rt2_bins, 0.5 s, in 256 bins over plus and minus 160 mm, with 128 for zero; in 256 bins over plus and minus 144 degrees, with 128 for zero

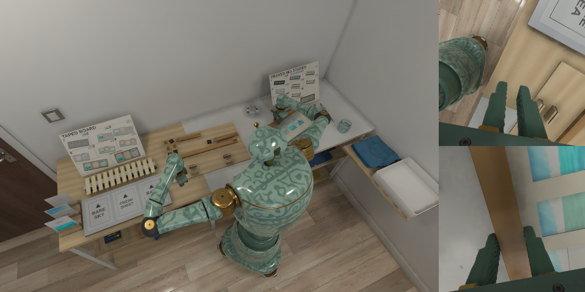R 459 -503 60, 0 -1 -100, -100 -5 0, 30. L 342 328 216, 0 0 -100, 100 2 0, 14. Base. Camera -263 477 1382, 48 -32 -82, -57 -82 -1

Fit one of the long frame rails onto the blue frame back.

0 129 128 112 128 128 128 255 128 128 128 128 128 128 223 128 128 128
